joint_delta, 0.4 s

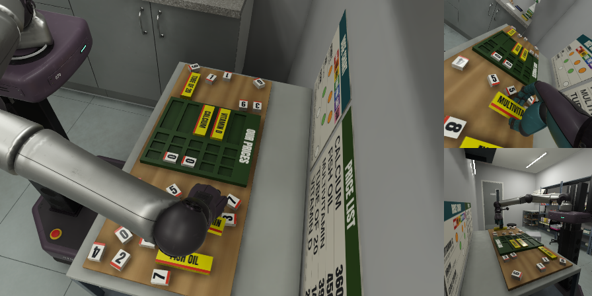R joints 60 88 72 52 -40 83 -101, 571 -247 68, 0 -1 -100, 9 100 -1, 31, tips 15 24 124, 24 69 126, 7 70 125, -10 40 59, -21 40 53. Torso joints 781. Base. Camera 642 -515 682, -8 61 -79, 97 22 7

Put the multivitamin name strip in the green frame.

R624383445923479083921485t502521495i499489497m499491497r500501499l500501499 B500500500
